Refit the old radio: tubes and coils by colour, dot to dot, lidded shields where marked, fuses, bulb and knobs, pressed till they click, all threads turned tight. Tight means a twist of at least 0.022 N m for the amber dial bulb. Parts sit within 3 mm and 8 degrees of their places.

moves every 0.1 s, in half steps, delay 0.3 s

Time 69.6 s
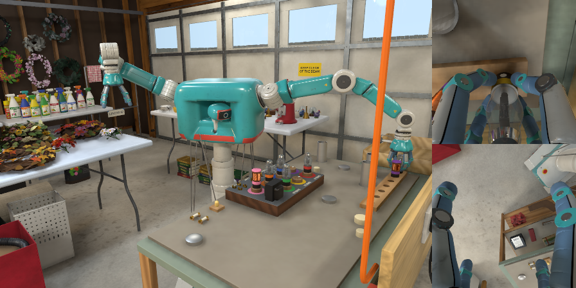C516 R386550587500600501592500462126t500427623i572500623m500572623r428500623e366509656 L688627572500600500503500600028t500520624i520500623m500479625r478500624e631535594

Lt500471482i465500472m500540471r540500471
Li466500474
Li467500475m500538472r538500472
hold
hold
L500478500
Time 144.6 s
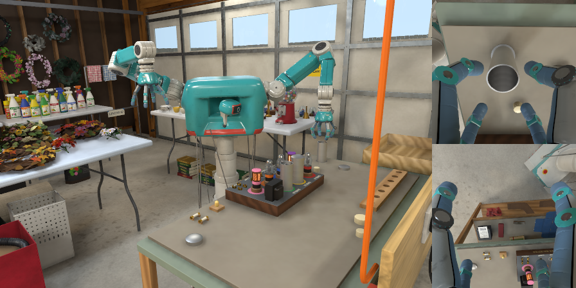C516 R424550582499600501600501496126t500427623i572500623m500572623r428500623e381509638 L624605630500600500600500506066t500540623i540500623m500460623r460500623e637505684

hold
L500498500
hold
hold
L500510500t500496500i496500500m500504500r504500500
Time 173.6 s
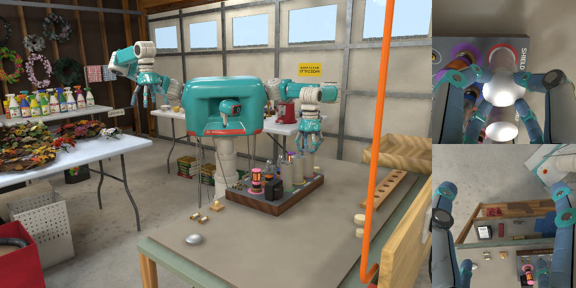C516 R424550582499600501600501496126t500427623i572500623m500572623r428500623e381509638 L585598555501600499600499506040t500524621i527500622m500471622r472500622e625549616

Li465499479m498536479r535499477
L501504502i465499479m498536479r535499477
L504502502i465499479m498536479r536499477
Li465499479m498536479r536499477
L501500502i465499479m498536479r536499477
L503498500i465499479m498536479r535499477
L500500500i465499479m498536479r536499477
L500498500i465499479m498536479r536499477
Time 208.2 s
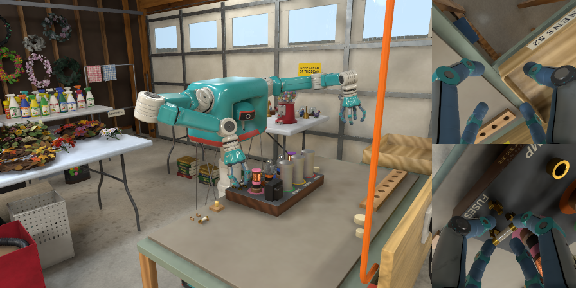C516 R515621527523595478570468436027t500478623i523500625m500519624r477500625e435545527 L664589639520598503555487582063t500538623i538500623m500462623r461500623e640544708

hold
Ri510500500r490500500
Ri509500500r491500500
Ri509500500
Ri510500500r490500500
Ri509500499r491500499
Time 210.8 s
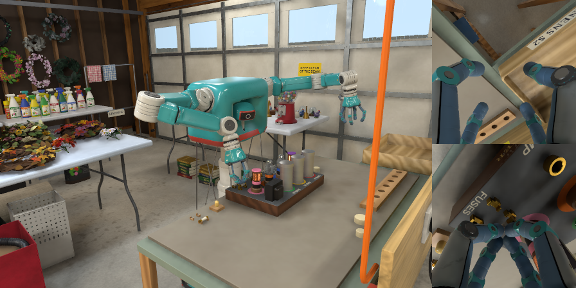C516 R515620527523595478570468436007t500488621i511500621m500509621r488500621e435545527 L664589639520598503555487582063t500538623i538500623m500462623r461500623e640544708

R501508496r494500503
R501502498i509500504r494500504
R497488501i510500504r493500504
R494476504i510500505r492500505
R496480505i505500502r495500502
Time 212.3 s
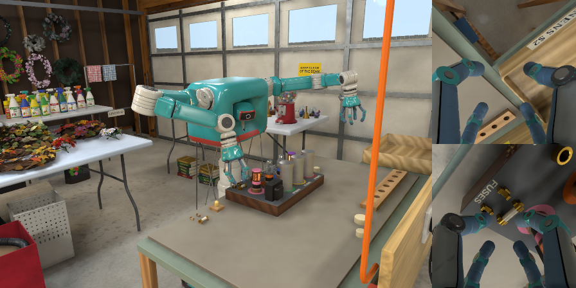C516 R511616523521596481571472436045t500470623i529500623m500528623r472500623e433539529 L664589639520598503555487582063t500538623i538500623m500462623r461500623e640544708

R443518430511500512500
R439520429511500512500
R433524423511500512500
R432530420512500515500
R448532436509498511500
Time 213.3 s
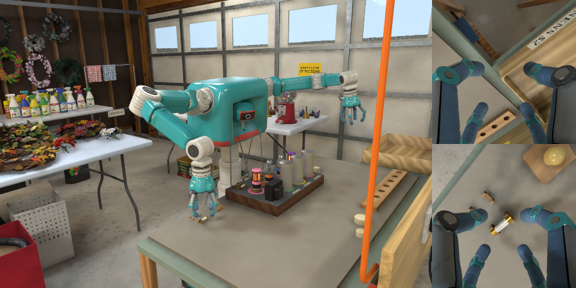C516 R480629487500600500574501433054t500466623i534500623m500534623r466500623e431541530 L664589639520598503555487582063t500538623i538500623m500462623r461500623e640544708

hold
R500502500
R500510500
R498516499
R498516499
R500514500
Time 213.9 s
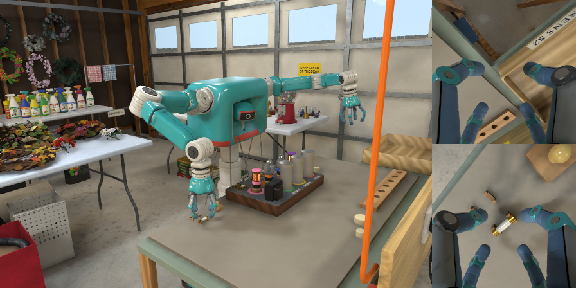C516 R479629487499600500574500433054t500466623i534500623m500534623r466500623e431542529 L664589639520598503555487582063t500538623i538500623m500462623r461500623e640544708

R500508500
R499502502501502498500
hold
R497498501
R498498499
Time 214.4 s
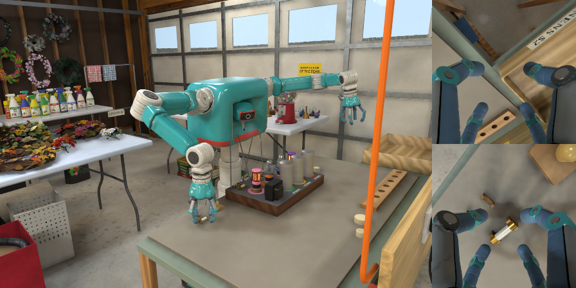C516 R479633487499600500574500433054t500466623i534500623m500534623r466500623e432544529 L664589639520598503555487582063t500538623i538500623m500462623r461500623e640544708

Rt500508500i491500500m500491500r509500500
Rt500512500i492500501m500493502r508500501
Ri492500501m500493502r509500501
Ri492500500m500491500r509500500
Ri493500499m500489498
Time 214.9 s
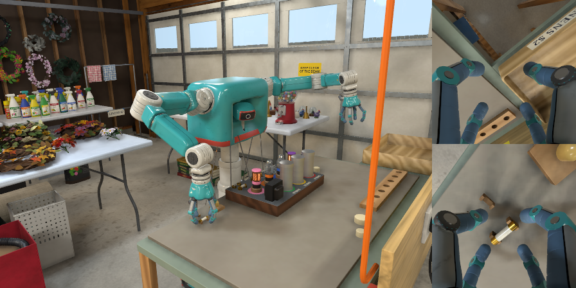C516 R479634487500600500574500432051t500468623i532500623m500532623r468500623e432544529 L664589639520598503555487582063t500538623i538500623m500462623r461500623e640544708

Ri493500498r506500498
Ri490500497m500495499r509500497
Ri487500496r513500495
Rr515500494
Ri486500495
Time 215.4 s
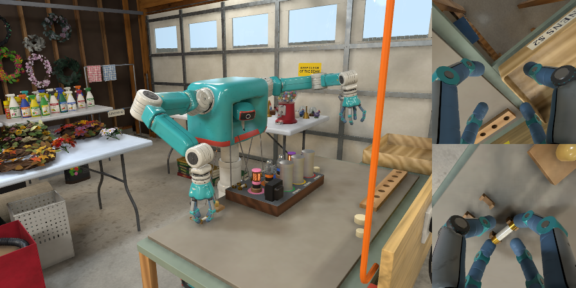C516 R479634487500600500574500433027t500478623i524500624m500519623r476500625e432544529 L664589639520598503555487582063t500538623i538500623m500462623r461500623e640544708

Ri485500494
hold
hold
R503482505
R508464515
R523450537
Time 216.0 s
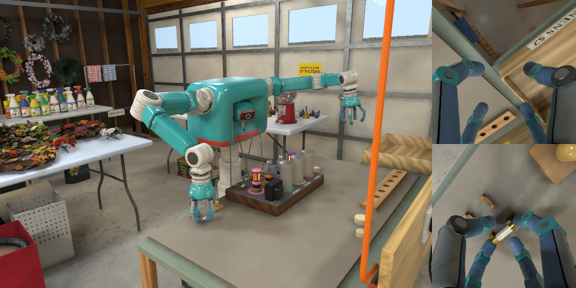C516 R479634487500600500574500433025t500478623i523500624m500517623r477500624e432544529 L664589639520598503555487582063t500538623i538500623m500462623r461500623e640544708

R540448562
R554452579
R556462584
R549472573500500500500
R540480562
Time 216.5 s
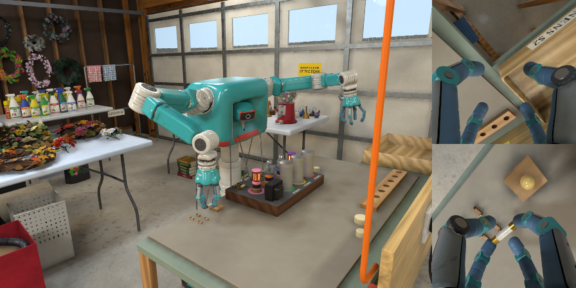C516 R486624496500600500574500433025t500478623i523500624m500517623r477500624e431538531 L664589639520598503555487582063t500538623i538500623m500462623r461500623e640544708

R543482565
R549482575
R555482582
R554486579
R540496562
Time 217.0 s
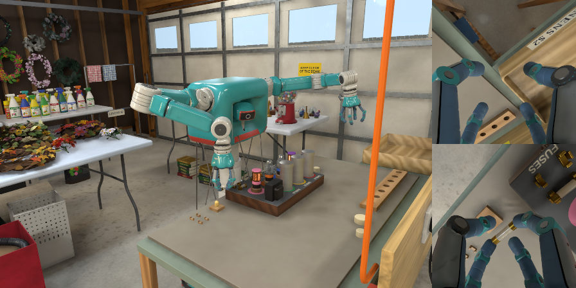C516 R499617516500600500574500432025t500478623i523500624m500517623r477500624e432538530 L664589639520598503555487582063t500538623i538500623m500462623r461500623e640544708

R525506538
R511506518
hold
hold
hold
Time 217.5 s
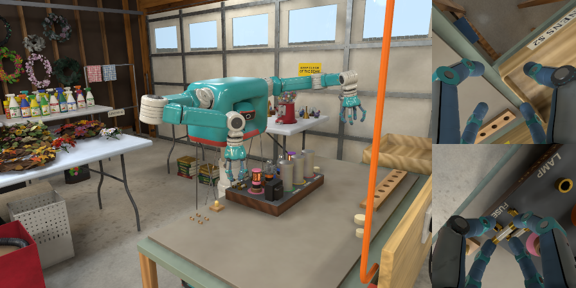C516 R510616531500600500574500432025t500478623i523500624m500517623r477500624e439547525 L664589639520598503555487582063t500538623i538500623m500462623r461500623e640544708

R498506499
R497514497500498500500
R497516497
R498514499
R499510502
R500508500
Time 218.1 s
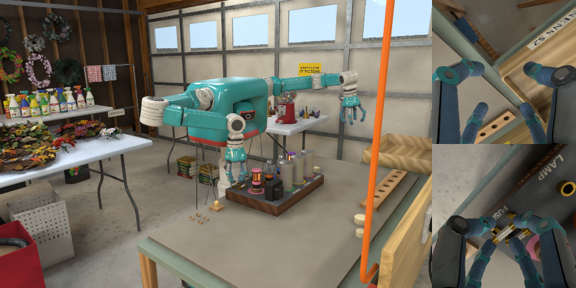C516 R510619531500600500574500433025t500478623i523500624m500517623r477500624e440549524 L664589639520598503555487582063t500538623i538500623m500462623r461500623e640544708

hold
hold
hold
Ri510500500r490500500
Ri509500500r491500500
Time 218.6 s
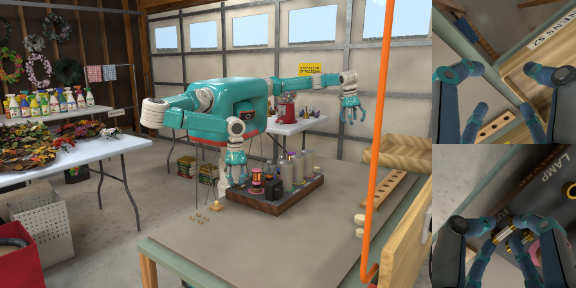C516 R510621531500600500574500433025t500478623i523500624m500517623r477500624e440550524 L664589639520598503555487582063t500538623i538500623m500462623r461500623e640544708

hold
Ri510500500r490500500
Ri510500499r490500499
Ri507500499r493500499
hold
hold
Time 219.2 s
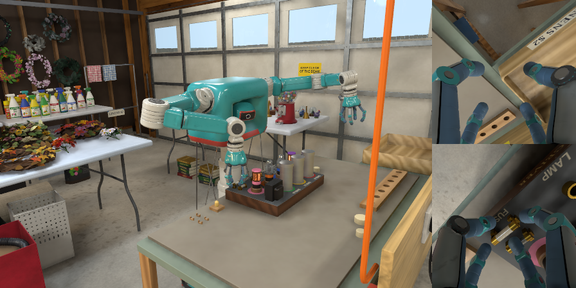C516 R510621531500600500574500433025t500478623i534500624m500517623r466500624e440550524 L664589639520598503555487582063t500538623i538500623m500462623r461500623e640544708

hold
R499484504t500504500i491500500m500499500r509500500
R499472504i488500500r512500500
R499476502t500504500i488500500r512500500
R499488502t500503500i488500500r512500500
Ri488500500r512500500
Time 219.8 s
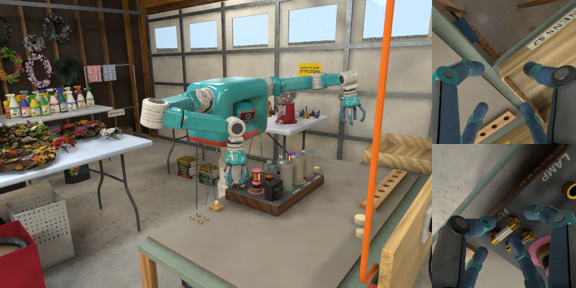C516 R510620531500600500574500433024t500479623i538500623m500517623r462500623e440550524 L664589639520598503555487582063t500538623i538500623m500462623r461500623e640544708

Ri495500500m500498500r505500500
Rt500511495i486500493m500485492r513500493
R498498499t500501500i496500500m500499500r504500500
R498500499t500505497i489500495m500491495r511500495
R497502501t500513492i478500487m500481487r522500487
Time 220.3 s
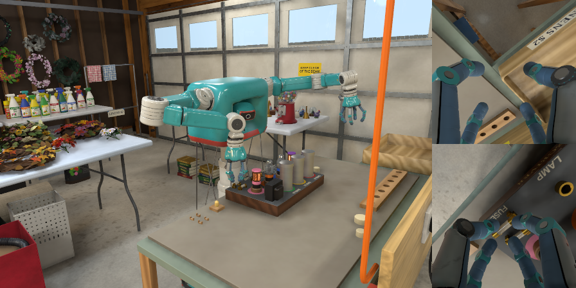C516 R510617531500600500574500433019t500484623i521500623m500516623r479500623e440548524 L664589639520598503555487582063t500538623i538500623m500462623r461500623e640544708

R499506502t500498501i501500501m500503501r499500501
R499510502t500503499i494500498m500495498r506500498
R500514500t500492504i507500505m500511505r493500505
R498516499
R497516501
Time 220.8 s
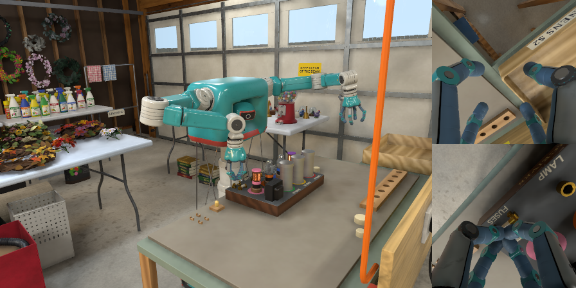C516 R510618531500600500574500433000t500493619i509500618m500505618r491500618e440549524 L664589639520598503555487582063t500538623i538500623m500462623r461500623e640544708

R497518501i508500504r492500504
R498512499i509500505r491500505
R498500499i511500505r490500505
R498486499i512500506r488500506
R499476502i512500505r488500505
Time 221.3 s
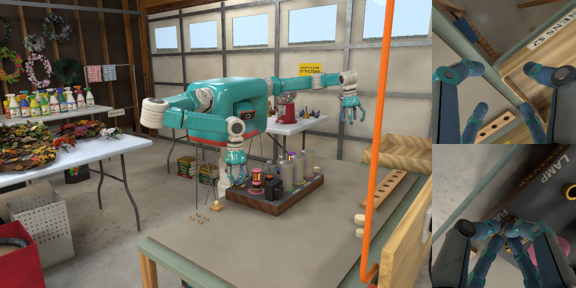C516 R510621531501600500574499433016t500485623i509500620m500515623r490500620e440551524 L664589639520598502555487582063t500538623i538500623m500462623r461500623e640544708

R499480502i506500502r494500502
Ri498500499r502500499
Ri495500498r505500498
hold
R498496499t500495500i502500499m500505500r498500499
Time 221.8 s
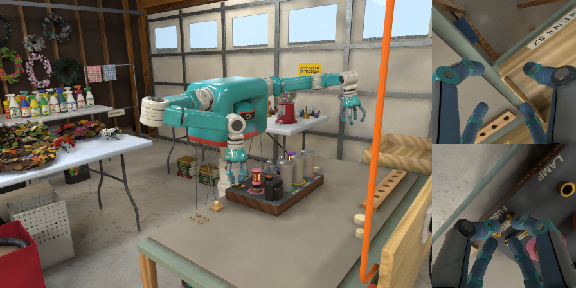C516 R510618531500600500574500433017t500485623i520500625m500515623r480500625e440549524 L664589639520598503555487582063t500538623i538500623m500462623r461500623e640544708

R492486493500504500500t500492500i507500499m500508500r493500499
R482478484500510500500
R468484464500520500500
R453498446500526500500
R451506444500526500500
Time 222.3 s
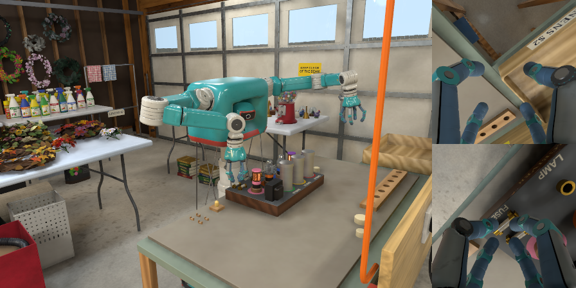C516 R510617531500600500574500432025t500480623i519500623m500519623r481500623e439547525 L664589639520598503555487582063t500538623i538500623m500462623r461500623e640544708

R456510449500524500500
R454518449500526500500
R451524444500528500500
R462526456500522500500
R477526473498514499500
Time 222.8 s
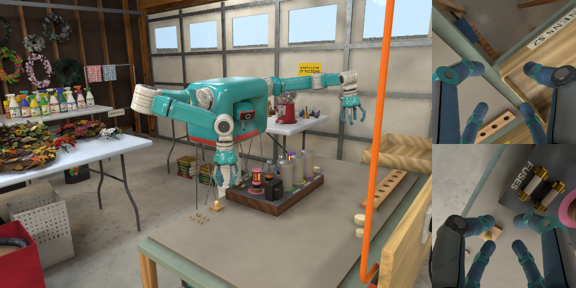C516 R499617518500600500558500418033t500477623i524500623m500523623r476500623e432538530 L664589639520598503555487582063t500538623i538500623m500462623r461500623e640544708

R491516490
hold
R497498501
hold
Rt500504500i497500500m500497500r503500500
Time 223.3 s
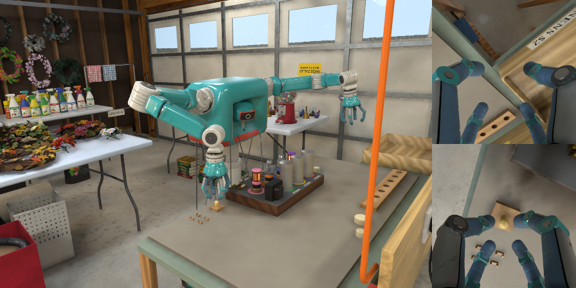C516 R491624508500600500543500410033t500477623i524500623m500523623r476500623e430537531 L664589639520598503555487582063t500538623i538500623m500462623r461500623e640544708

R499504502i496500500m500496500r504500500
R499512502t500504500i496500500m500496500r504500500
R497522501t500504500i496500500m500496500r504500500
R498528499t500504500i496500500m500496500r504500500
R500526500t500504500i496500500m500496500r504500500
R499518502t500504500i496500500m500496500r504500500
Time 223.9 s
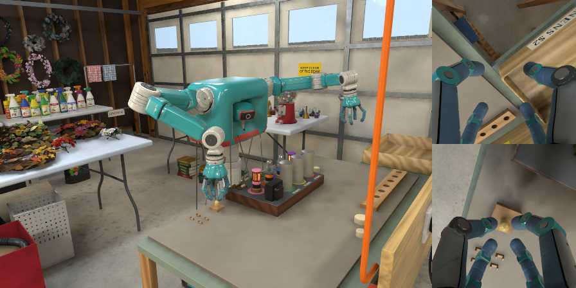C516 R491626509500600500543500410025t500481623i520500623m500520623r479500623e430538531 L664589639520598503555487582063t500538623i538500623m500462623r461500623e640544708

Rt500504500i495500500m500496500r504500500
R497500501t500504500i495500500m500495500r505500500
Rt500504500i495500500m500495500r505500500
Rt500501500i495500500m500500499r505500500
Ri498500499m500498499r501500499
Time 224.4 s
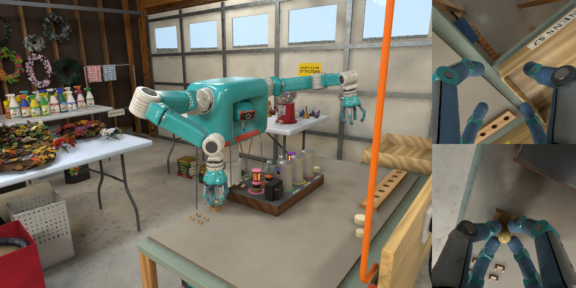C516 R491631509500600500543500410014t500487623i515500623m500514623r485500623e431542530 L664589639520598503555487582063t500538623i538500623m500462623r461500623e640544708

Rt500504497i494500496m500492496r506500496
Rt500508496i489500494m500487494r511500494
Rt500510495i487500493m500485493r513500493
Rm500486493
hold
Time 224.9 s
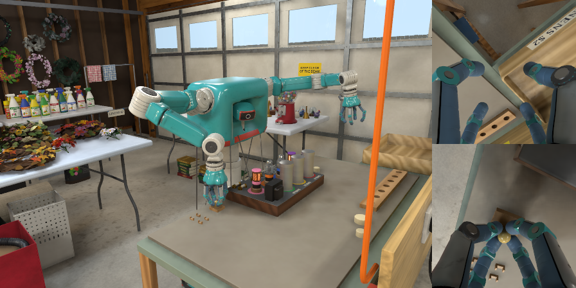C516 R490631509500600500543500410011t500489623i512500623m500513623r488500623e431542530 L664589639520598503555487582063t500538623i538500623m500462623r461500623e640544708

Rt500508496
R500494500
R499480502
R501464504
R515452518
R533444534
R557440557
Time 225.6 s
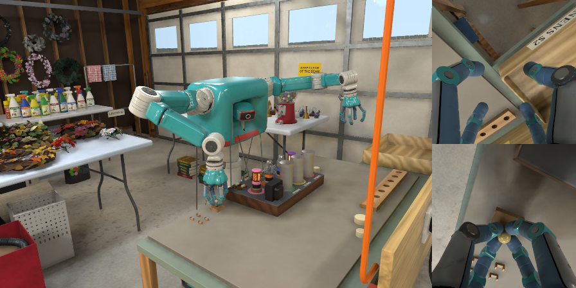C516 R490630509500600500543500410009t500489623i511500623m500512623r488500622e430541530 L664589639520598503555487582063t500538623i538500623m500462623r461500623e640544708

R573442573
R569452570
R559462562e541534474
R559466562502500501500e554540470
R566470568e573546465
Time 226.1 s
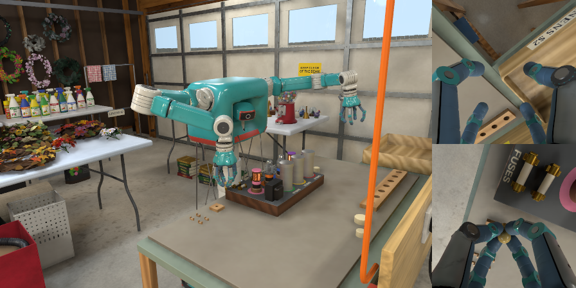C516 R502616520500600499543499410009t500489623i511500623m500512623r488500622e433540529 L664589639520598503555487582063t500538623i538500623m500462623r461500623e640544708

R574484574
R574502574500500500500
R550522551
R521534524
R504526508
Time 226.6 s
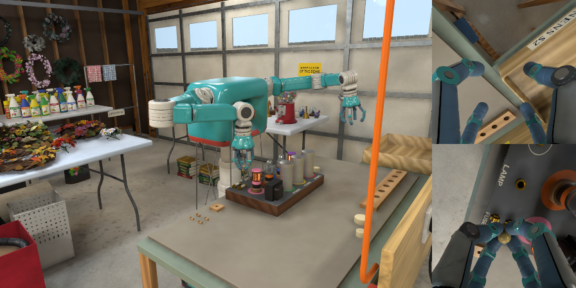C516 R520608538500600500544500410009t500489623i511500623m500512623r488500622e450552520 L664589639520598503555487582063t500538623i538500623m500462623r461500623e640544708

hold
hold
hold
R499500502
R501506503
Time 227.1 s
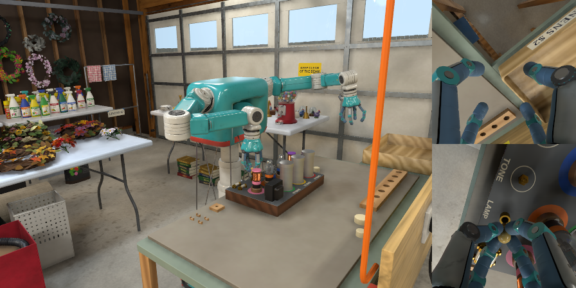C516 R527614545500600500543500410009t500489623i511500623m500512623r488500622e460560518 L664589639520598503555487582063t500538623i538500623m500462623r461500623e640544708

R501510503
R500512500
R498512499
R497512501
R499510502
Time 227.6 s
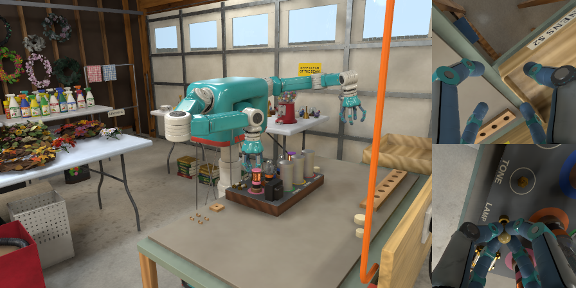C516 R528616545500600500544500410009t500489623i511500623m500512623r488500622e460561518 L664589639520598503555487582063t500538623i538500623m500462623r461500623e640544708

R500506500500502500500
R499504502500514500500
R499502502500528500500
R499502502500534500500
R499502502500534500500
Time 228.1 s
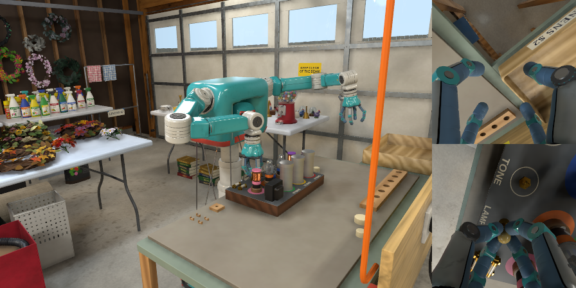C516 R527619545500600500542500409009t500489623i511500623m500512623r488500623e460563519 L664589639520598503555487582063t500538623i538500623m500462623r461500623e640544708

R499502502500522500500
hold
hold
R494500498t500507496i491500495m500490495r509500495
R489498494t500502499i497500499m500496499r503500499
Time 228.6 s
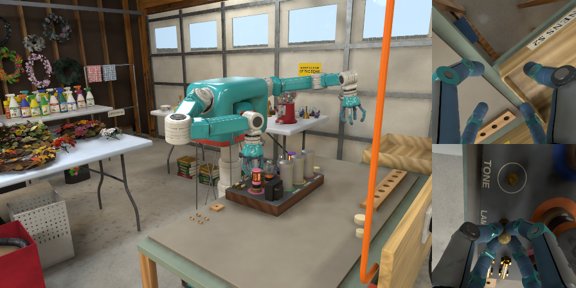C516 R528619545500600500519500402009t500489623i511500623m500512623r488500622e460564519 L664589639520598503555487582063t500538623i538500623m500462623r461500623e640544708

R492498485t500499500i501500500m500501500r499500500
R499498478t500498500i501500500m500502500r497500500
R513500481500494500500t500498499i501500499m500504500r496500500
R524500491498486499500t500500498i502500499m500506500r495500500
R525500506t500499498i506500500m500507500r493500501
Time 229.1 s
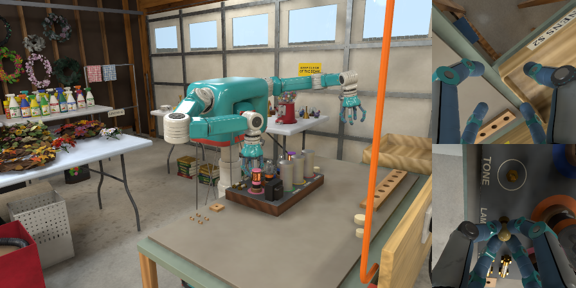C516 R527619544500600500519500402013t500485624i515500624m500512623r488500622e459563519 L664589639520598502555487582063t500538623i538500623m500462623r461500623e640544708

R516500522t500500497
R500498532i504500500r497500500
R488498536t500499500r501500499
R478498527
R471498511t500500501i501500500r504500499
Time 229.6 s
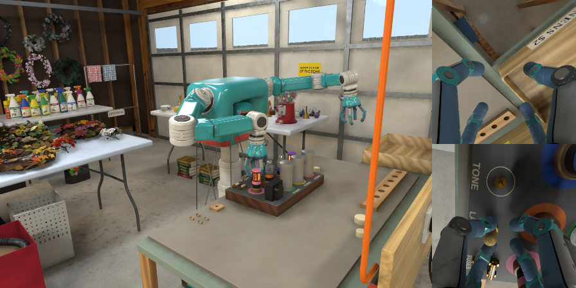C516 R531619544499600499525499403026t500480622i519500623m500520623r475500624e464565519 L664589638520598503555487582063t500538623i538500623m500462623r461500623e640544708

R468498495
R467498485
R480498477m500494498
R496496469m500496499
R510498470m500499500
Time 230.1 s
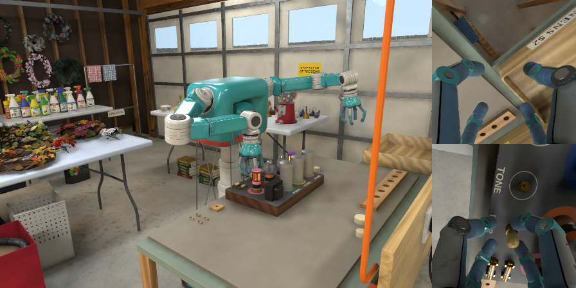C516 R525619547500600500525500403032t500479623i520500623m500525624r479500623e460564519 L664589638520598503555487582063t500538623i538500623m500462623r461500623e640544708

R521498475
R528498492i496500499
R530496506
R528496516i499500500
R517498525500500500500t500504499
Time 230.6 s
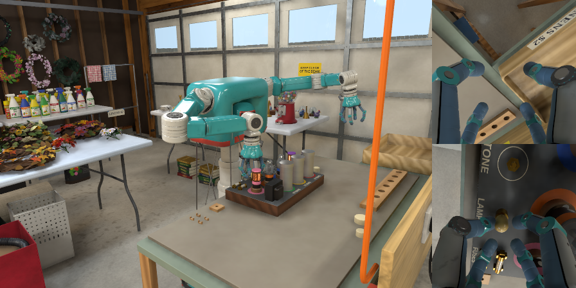C516 R527619541499600500525500403030t500477624i522500623m500521623r479500623e457562519 L664589639520598503555487582063t500538623i538500623m500462623r461500623e640544708

R500498532
R488498536
R478498528r506500499
R471498511r505500499
R468498494t500499500r502500500
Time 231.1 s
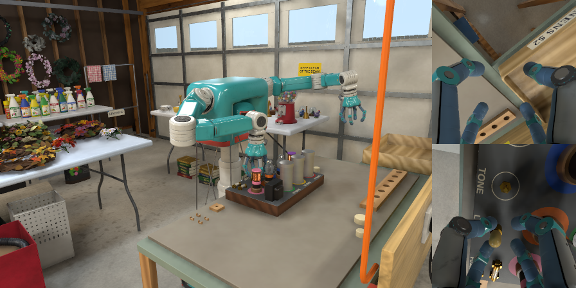C516 R531619546499600500525500403027t500480623i520500623m500521623r474500624e464565519 L664589639520598503555487582063t500538623i538500623m500462623r461500623e640544708

R467498485m500496499
R479498476m500494498r499500500
R496498469
R512498470m500499500
R522498473
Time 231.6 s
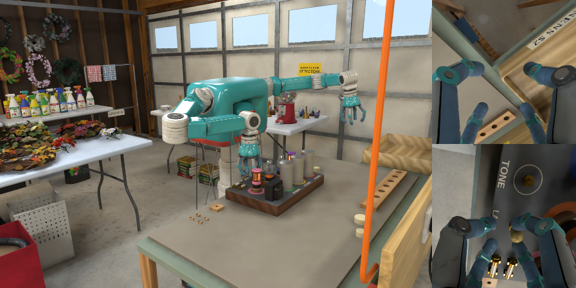C516 R524619546500600500525500403030t500479623i520500623m500522624r480500623e458563519 L664589639520598503555487582063t500538623i538500623m500462623r461500623e640544708

R528498491i496500499
R530496506
R528496518t500503499
R516498527t500505499
R500498532t500502500
